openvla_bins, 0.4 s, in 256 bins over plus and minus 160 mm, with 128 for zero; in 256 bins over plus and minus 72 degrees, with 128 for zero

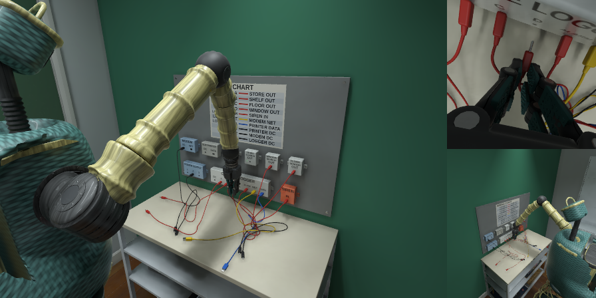R 53 214 1303, 9 90 43, 85 16 -51, 11. Camera 766, -2 -94 -34

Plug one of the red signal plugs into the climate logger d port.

134 122 141 128 128 128 0
